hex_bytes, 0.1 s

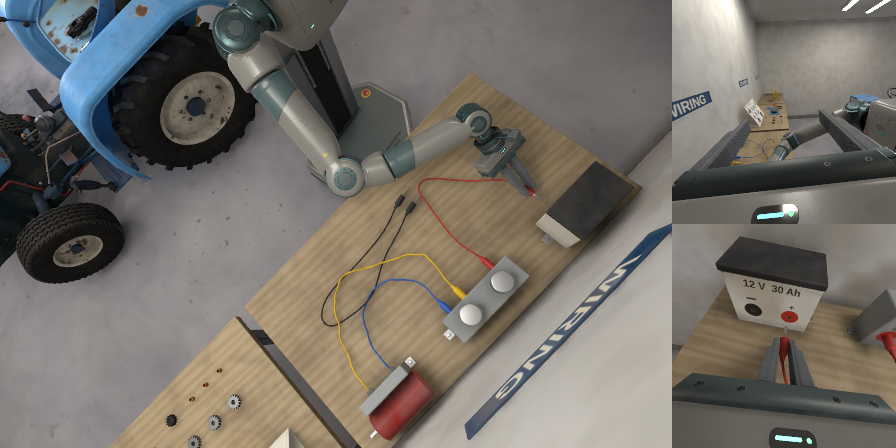R 246 1123 351, 55 67 -50, -67 0 -74, 16. L 133 609 649, -74 7 -67, -67 -10 74, 128. Base. Camera 1181, -24 94 24, 97 24 0

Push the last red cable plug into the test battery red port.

8127FE816800800800FF4800800800800800800000800800800
